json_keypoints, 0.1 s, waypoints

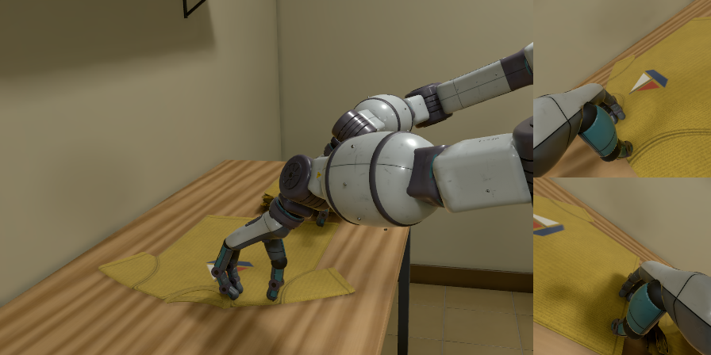R 723 1 822, 1 0 -100, 100 1 1, 50, tips 21 23 153, 30 93 155, 6 93 154. L 720 419 821, 2 0 -100, -100 0 -2, 49, tips 21 -23 153, 30 -93 155, 6 -93 154. Base. Camera 355 1431 1325, 30 -92 -26, -95 -30 -4
{"right": {"points": [720.9, 1.1, 941.8, 687.5, 0.5, 821.2, 757.8, 1.0, 822.3], "thumb": [21.3, 22.6, 152.9], "index": [29.7, 93.2, 154.6], "middle": [6.0, 93.2, 154.2]}, "left": {"points": [718.3, 418.2, 941.3, 685.6, 418.5, 820.7, 755.0, 418.9, 821.9], "thumb": [21.0, -23.1, 153.2], "index": [29.6, -92.8, 154.6], "middle": [5.8, -93.1, 154.0]}, "base": [0.0, 0.0, 0.000]}

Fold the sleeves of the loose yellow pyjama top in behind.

{"right": {"points": [720.9, 1.2, 940.4, 688.0, 0.6, 819.9, 757.4, 1.0, 820.9], "thumb": [21.3, 23.8, 152.9], "index": [29.7, 91.4, 154.6], "middle": [6.0, 93.2, 154.1]}, "left": {"points": [718.3, 418.2, 938.6, 685.2, 418.6, 818.0, 755.3, 418.9, 819.1], "thumb": [22.0, -24.0, 153.0], "index": [29.7, -92.0, 154.6], "middle": [5.8, -92.1, 154.0]}, "base": [-0.1, -0.1, 0.000]}
